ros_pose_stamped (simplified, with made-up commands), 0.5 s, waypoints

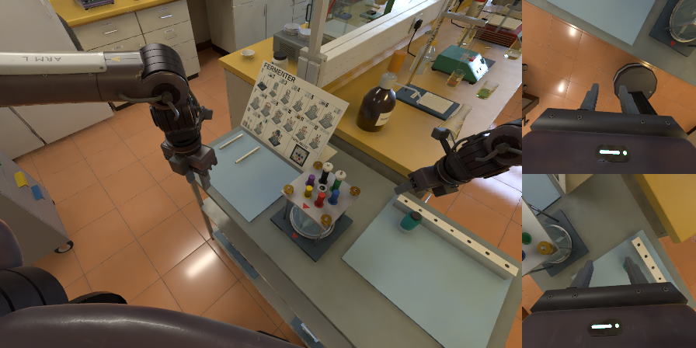R 612 -251 218, 29 18 -94, 52 -85 0, 59. L 430 278 272, 0 0 -100, -19 -98 0, 37. Base. Camera 129 23 749, 60 18 -78, 29 -96 0
right_pose: {position: {x: 0.6124, y: -0.2513, z: 0.2181}, orientation: {x: -0.947, y: -0.268, z: -0.168, w: 0.050}}
right_gripper: {position: 0.0589}
left_pose: {position: {x: 0.4302, y: 0.2784, z: 0.2716}, orientation: {x: 0.996, y: -0.094, z: 0.001, w: 0.002}}
left_gripper: {position: 0.0375}
base: {forward: 0.0000, left: 0.0000, turn_left: 0.000}

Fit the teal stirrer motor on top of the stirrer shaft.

right_pose: {position: {x: 0.6185, y: -0.3234, z: 0.1409}, orientation: {x: -0.954, y: -0.267, z: -0.130, w: 0.035}}
left_pose: {position: {x: 0.4303, y: 0.2778, z: 0.2717}, orientation: {x: 0.996, y: -0.094, z: 0.001, w: 0.002}}
base: {forward: 0.0000, left: -0.0001, turn_left: 0.000}
